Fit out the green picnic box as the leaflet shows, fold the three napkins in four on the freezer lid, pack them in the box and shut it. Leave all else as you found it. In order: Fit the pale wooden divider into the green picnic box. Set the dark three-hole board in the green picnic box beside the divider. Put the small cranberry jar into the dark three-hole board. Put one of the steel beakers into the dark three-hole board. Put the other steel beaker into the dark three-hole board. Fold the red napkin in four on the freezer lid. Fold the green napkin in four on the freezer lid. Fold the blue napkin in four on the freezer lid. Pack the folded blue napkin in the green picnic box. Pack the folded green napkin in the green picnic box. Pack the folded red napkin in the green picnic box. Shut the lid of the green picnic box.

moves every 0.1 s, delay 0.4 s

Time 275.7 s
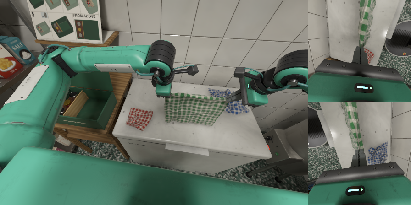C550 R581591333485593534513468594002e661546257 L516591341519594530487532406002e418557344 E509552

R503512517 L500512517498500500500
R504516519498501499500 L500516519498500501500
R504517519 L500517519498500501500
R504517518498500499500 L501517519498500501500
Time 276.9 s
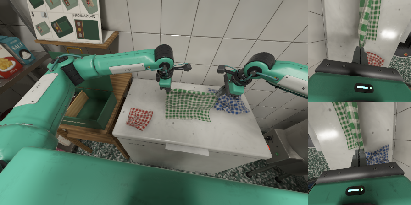C551 R584608355485595525513477596002e655552274 L519608364518596521487524404002e419566343 E509552

R504517518498500499500 L501517518498500501500
R504518518498500499500 L501517518
R504518519 L501517519499500500500
R503516517499500499500 L500516518498500500500
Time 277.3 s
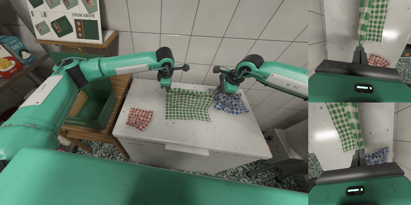C551 R585616364484596523513479597002e652553280 L520616373517597519487521403002e421570343 E509552

R502510510 L499510510
L498504502
hold
hold
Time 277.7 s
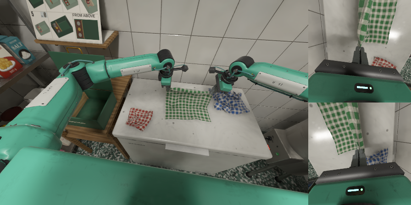C551 R587624373484597520513482597002e648556286 L522623382517597516487519403002e425573343 E509552

hold
hold
hold
R501504491501500499500 L499504490502500500500
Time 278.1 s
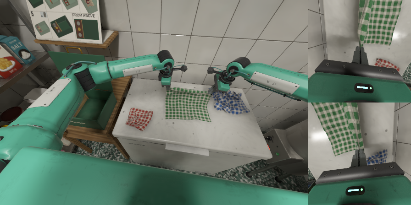C551 R587626375485597520513482597002e646558288 L522626384517597515487517402002e426574343 E509552

R502508483503500499500 L499507481504500500500
R503509479505499499500 L499509477505500500500
R503510480505499499500 L500509477505500499500
R503513483504500499500 L499513481504500499500
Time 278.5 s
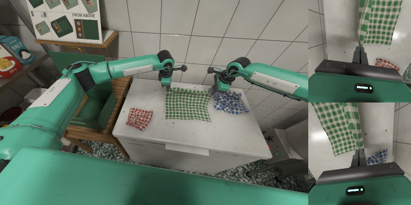C551 R587626375485597520514482597002e646558288 L522626384517597515487517402002e426574343 E509552

R502517485503500498500e504504492 L499517484503500500500
R502519486502500498500e504505492 L499519485503499500500
R502518486503500499500e504507491 L499518484503500500500
R503518485503500499500e504507491 L499518483503500500500
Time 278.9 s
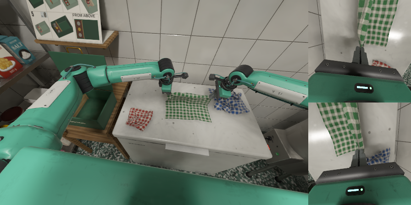C551 R588630368485595526513476596002e651559281 L523629376518596522487525404002e423576343 E509552

R503518485503500498500e504507491 L499518484503500499500
R502518487503500498500e502508494 L499519485503500499500
R502519489503500499500e501508495 L498518487503500500500
R502520489502500499500 L498519488503500500500
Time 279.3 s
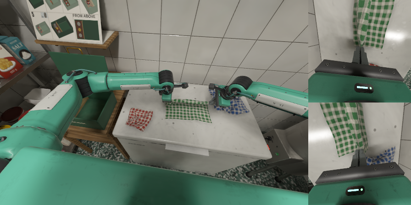C551 R588637363486594530513472595002e654562276 L523637370518595526487529405002e422581341 E509552

R502519489502500499500 L499519488503500500500
R503519489503500498500 L499519487502500500500
R503518489 L499518488502500500500
R502511493501500499500 L499511493
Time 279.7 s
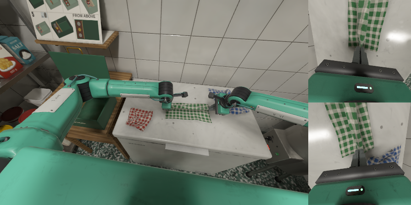C551 R589645357486593535513466593002e655565272 L524645363519593531488534407002e422586339 E509552

R501505497
hold
L497501499
hold
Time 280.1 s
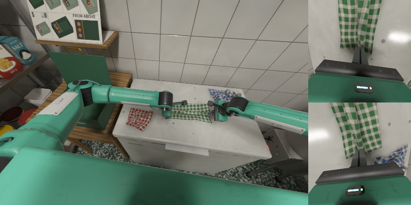C550 R589654353487591538513463592002e656568269 L524653358519592535488537408002e422591338 E509552

L498501498
R501503496 L498503497
R500505492 L498506496
R499506491 L498507495
R499506491 L498507495
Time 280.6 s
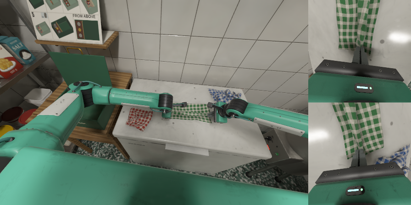C551 R589655352486591539513463592002e656569269 L524654358519592535488537408002e423592337 E509552

hold
L499502498
hold
hold
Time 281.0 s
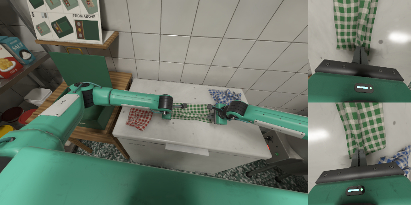C551 R589656350487591539513463592002e657570268 L524656356519592535488537408002e423593337 E509552

L498500499
R500500499500500499534 L498500499500500500534
hold
hold
hold
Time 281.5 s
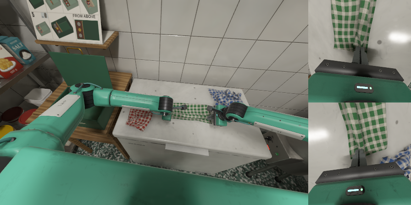C551 R589657348487591539513463592002e657570267 L525657356519592535488537408002e423593337 E509552

R499498499 L499498499
R499490496 L498490496
R498481493 L498481493
R498477491 L498477491
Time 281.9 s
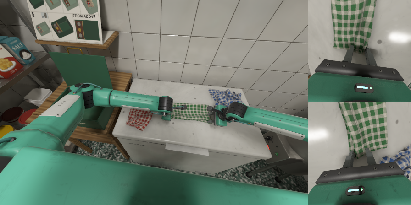C550 R589657348487591539513463592036e657570267 L524657356519592535488537408036e423594337 E509552

R498478492499501500500 L498478491500499500500
R499485500496505500500e499492507 L502485492497495500500e506493504
R501491508493509499500 L506491493494491499500
R501495512492511499500 L508494494493489498500
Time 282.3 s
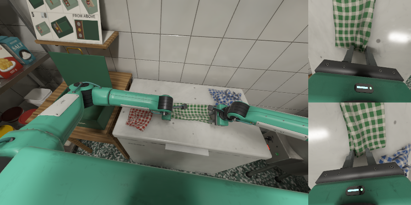C551 R589654347488591539513463592036e658568265 L524655355519592535488537408036e422592337 E509552

R501495511492512499500 L509495493493489498500
R501494510492512499500 L509494492493489498500
R501493510492512499500 L508494491493489498500
R501494510492512499500 L508494492493490498500
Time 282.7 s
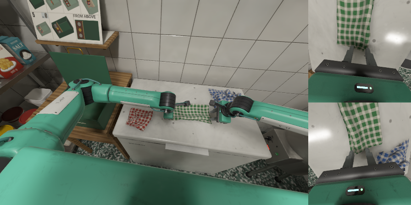C550 R590646347491593534519468593036e658565267 L526646351517593532495533406036e424589339 E509552

R501494511492512499500 L508494493494490499500
R501494511492512499500 L509493493494489499500
R501494510492512499500 L509493492493489498500
R500494510492511499500 L508494492493489498500
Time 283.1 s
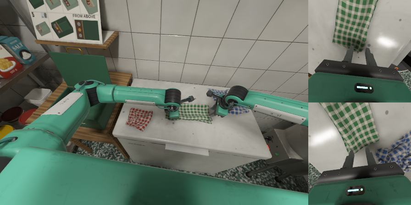C550 R590645352497597523536479591036e654565275 L530644348516596524512523403036e429592339 E509552

R500493510492511499500 L508494492493489498500
R501493510492512499500 L509494493493489498500
R500494510492511499500 L508494492494490498500
R499496506495507499500 L505496495496494499500
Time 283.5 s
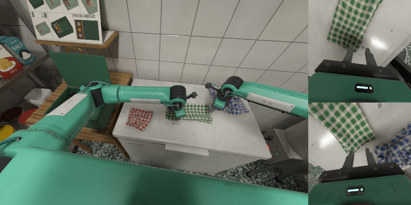C551 R591642357501599511552490585036e649564283 L534642345515597517529512405036e434594338 E509552

hold
hold
R500498498
hold
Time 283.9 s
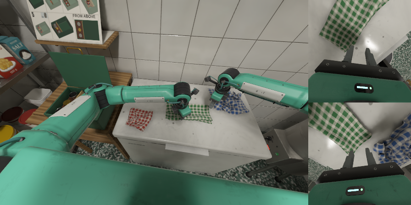C551 R592640362503600497566500575036e644564291 L539640342515598509544501410036e439596337 E509552

hold
hold
L498499499
hold
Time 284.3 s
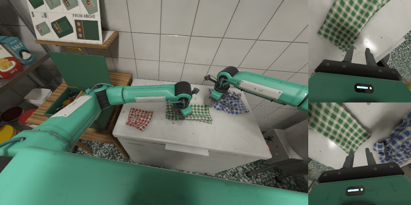C551 R592640362504600496568500573036e643563291 L539639342515599508546500411036e439596337 E509552

hold
hold
B502496500
B509486500
B516474501
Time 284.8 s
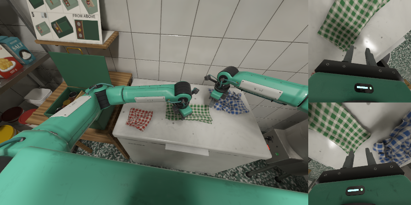C551 R592640362504600496568500573036e643563291 L539639342515599508546500411036e439596337 E509552

B519469502
L504501501 B517473502
B511484501
hold
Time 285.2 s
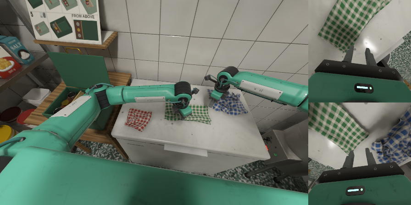C550 R592639363504600496568500573036e645564292 L540639342516598508546500411036e441596338 E509552

hold
hold
hold
hold
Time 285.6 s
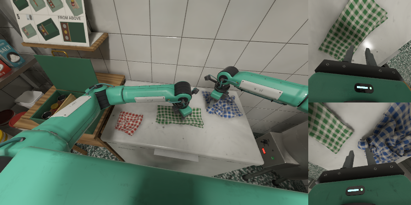C551 R591641362503600496568501573036e641563290 L538640341515599507546500411036e436596336 E509552

hold
hold
hold
hold
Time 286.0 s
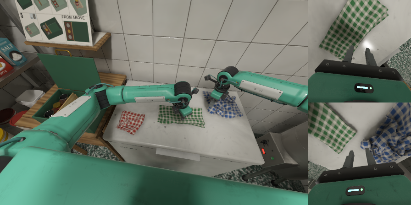C550 R592640363504600496568500573036e644563292 L539639342516598508546500411036e439596337 E509552

R499499500500501500497 L500499499500499500497
R497501502498507499497 L505501499501494499500
R495502504496513498500 L510502498502490498500
R493502505496515497500 L512503496502488497500
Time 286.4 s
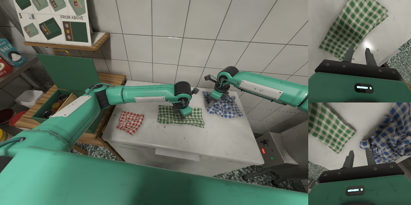C551 R592640362504600496568500573036e644563291 L539639342515598508546500411036e439596337 E509552

R492502505496516497500 L511503496502487497500
R492502504496516497500 L511502497502487497500
R493502505496516497500 L512502497503487497500
R493502505496516497500 L512503497503487498500
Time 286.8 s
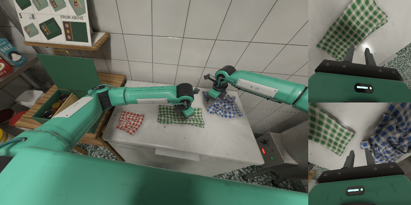C551 R590641364505600492577502564033e641564294 L542640342516598511555500416033e441597337 E509552

R493502505496516497500 L512503497502487498500
R493503505496515498500 L511502497502487497500
R492503504496515498500 L512503497502487497500
R492506501496515498500 L521507500502486498500
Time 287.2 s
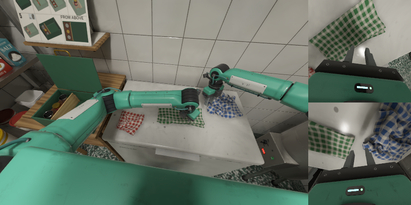C551 R588642366506599485589502545033e636566300 L547642341517597517569501428033e446600335 E509552

R492510499497514499500 L531510502501484499500
R493513498498513500500 L535511503501484500500
R492513498497513500500 L535512503501484500500
R492512499497513500500 L534512502501484499500
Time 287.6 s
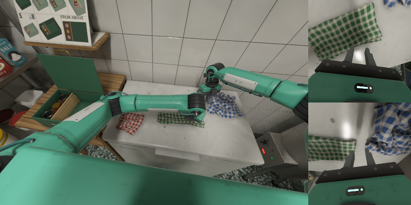C551 R585644369504597476598500520033e630567304 L554644340516596524584500445033e453603333 E509552

R492510499498512499500 L531511502501485499500e538489490
R494506498499508499500 L519506501501491499500e524487497
L505500500501497499500
R499499500500500500500
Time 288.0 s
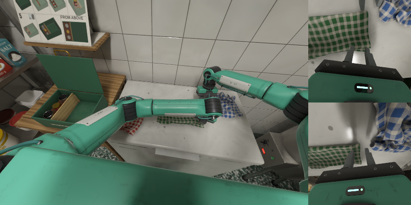C551 R581650368499596471600500499033e627572306 L569650342509595528595501468033e470605327 E509552

R499498500
hold
hold
hold
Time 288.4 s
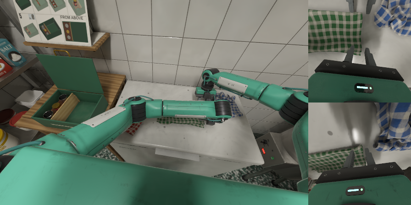C551 R580653368497595469599500489033e625574307 L576653343506595530598500479033e480602325 E509552

R501504495500501501500 L501505500500496501500
R502509492500502501500 L502511501500492501500
R504512491500503501500 L503513500500490501500e513497495
R503511491501503502500 L502512500501491501500e513492498
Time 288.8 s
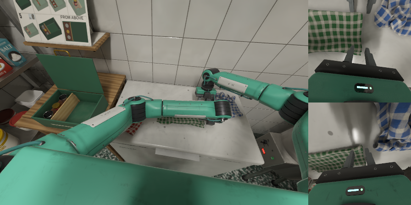C551 R580653368497595469599500489033e625574307 L576652343507595530598500479033e480602325 E509552

R501508494 L500508500501495501500e508494499
R499504498 L499504499
R498503499 L498503500
R499503499 L499503500
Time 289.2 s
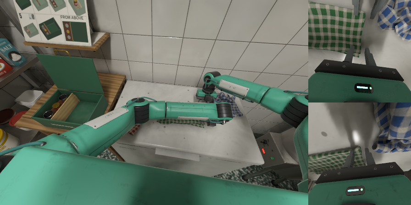C551 R581657365494595469599502486033e627576305 L578658343501595531600502491033e484602323 E509552

hold
hold
L499499499
hold
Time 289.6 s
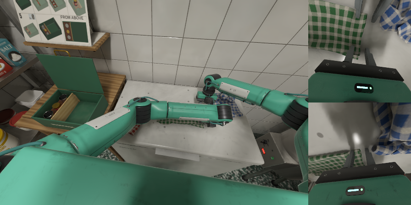C551 R582659365493595470599503485033e628577304 L578660343500595531600503494033e486601323 E509552

hold
L499500499
R499501499 L499501499
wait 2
L499501500
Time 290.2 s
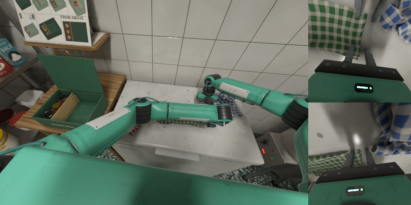C551 R582660365493595470599503485033e628577304 L578661343500595531600503493033e486601323 E509552

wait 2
R499501499500500499497 L499501499500499500497
hold
R499501498499500500497 L499501499500500499497
hold
R500501499500500499497 L499501500499500500497
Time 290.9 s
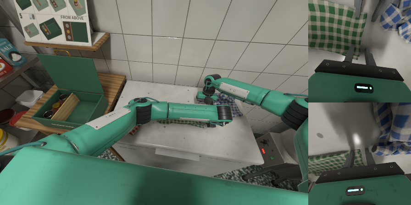C550 R582660365493595470599503485033e628578304 L578661344500595531600503493033e486601323 E509552

hold
R500501498500500500497 L499501500500500500497
hold
R499501498500500500497 L499501499500500499497
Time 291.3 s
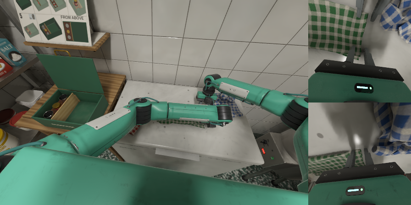C550 R582660365493595470599503485027e628578304 L578661343500595532600502494027e486601323 E509552

hold
R499501499500500499497 L499501500500500500497
hold
R500501498500499500497 L499502499500500500497
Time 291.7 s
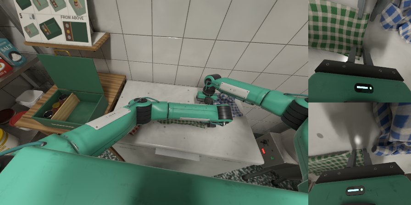C550 R582660365493595470599503485021e628578304 L578661344499595531600503494021e487601323 E509552

hold
R499501499499500499497 L499501500500500499497
hold
R499501498500500500497 L499502500500500500497
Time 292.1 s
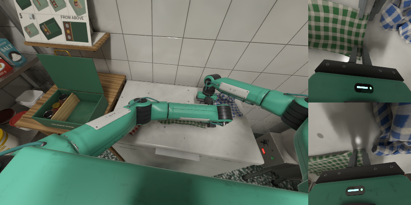C550 R582660365493595470599503485016e628578304 L578661344499595531600503494016e487601323 E509552

hold
hold
R499501499500500500497
hold
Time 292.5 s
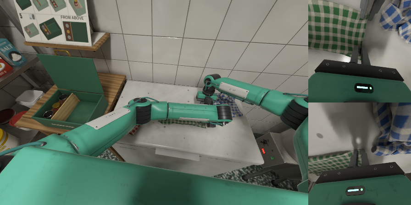C550 R582660365493595470599502485011e628577304 L578661344500595531600502494010e486601323 E509552

hold
hold
R499501499500500500497 L498501499500500500497
hold
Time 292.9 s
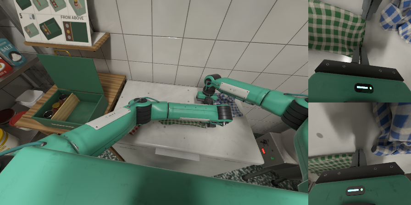C550 R582660365493595470599503485002e628578304 L578661344499595531600503494005e486601323 E509552

hold
R499500499500500499505
L499501500
L499501500500500500505
hold
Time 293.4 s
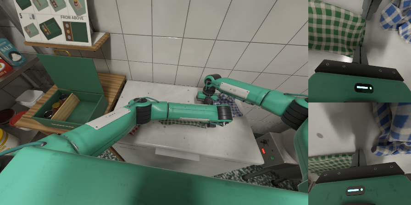C550 R582660365493595470599503485001e628578304 L578661343499595531600503494002e486601323 E509552

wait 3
R499497499 L498497499
R498493499 L498493499
R497489499 L497490500500501499500
R496488500500500499500 L495488500
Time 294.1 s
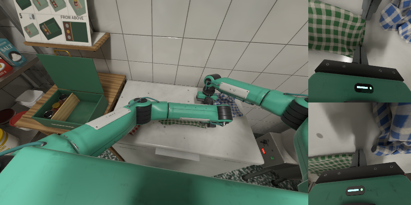C550 R582660365493595470599502485002e628577304 L578661344499595531600503494002e486601323 E509552

R495488500 L493487500500502499500
R495488500500499499500 L494487499500502499500
R495489500500499499500 L494487500499502499500
R496490500 L495488500
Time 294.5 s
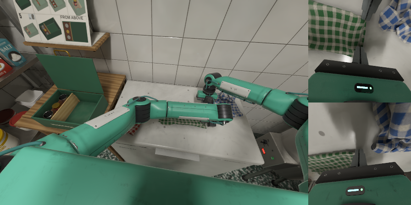C551 R581657365493595470599502485002e628576304 L577658344500595531600502493002e485600323 E509552

R497493500500500499500 L497493499500501499500
hold
hold
hold
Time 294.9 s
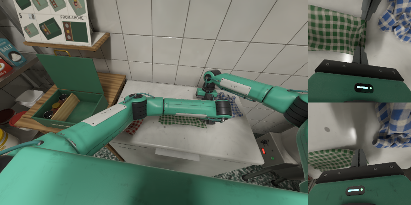C551 R580652365495595470599501486002e628574305 L575652344503595531600501490002e482599326 E509552

R499504499 L499503499
R500509499 L499508499
R500511499 L500510499
R500510499 L500509499
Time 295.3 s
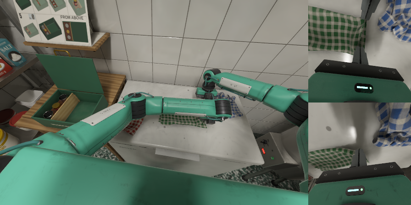C551 R579651365496595470599500486002e628573305 L575651344503595531599500489002e481598327 E509552

R500510499 L500508498
R500510499 L500508498
R499506499e496501503 L499505499
hold
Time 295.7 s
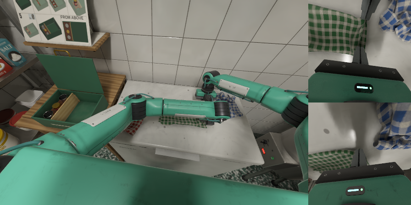C551 R580655365496595470599500486002e627575305 L575655344503595531599500489002e481600326 E509552

hold
hold
L499499498500499501540
L500499498500499503540
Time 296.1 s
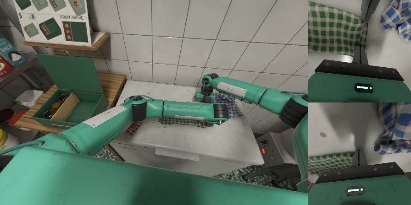C551 R580659365496595470599500486002e626576305 L575658344503595531599500489002e481601325 E509552

L500498499501499504536
L500498499501499504500
L499499498501499503500
L499499498500499503500
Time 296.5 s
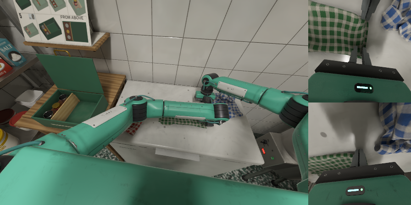C551 R580659365496595470599500486002e626576305 L575658343502595531600501490025e482601325 E509552

L499498499500499502500
hold
hold
L498502499
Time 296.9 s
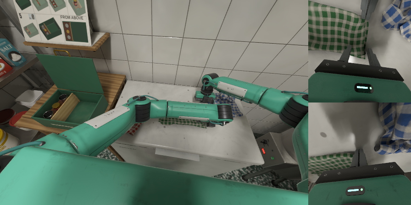C551 R580659365496595470599500486002e626576305 L575658343496595532599507492050e485599324 E509552

L497505499
L497505499
L498502499
L499501499
L499502499
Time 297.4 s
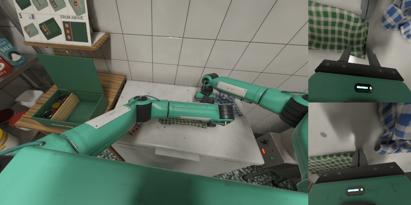C551 R580659365496595470599500486002e626576305 L576658343494595531599508492050e486599323 E509552

hold
hold
L499501499
L499502499
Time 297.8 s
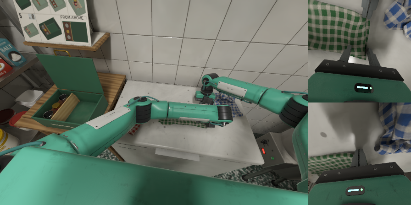C551 R580659365496595470599500486002e626576305 L575660343494595532599508492050e486600323 E509552

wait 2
L499502499500500500497
hold
L499502499500500501497
hold
L498502499500500500497
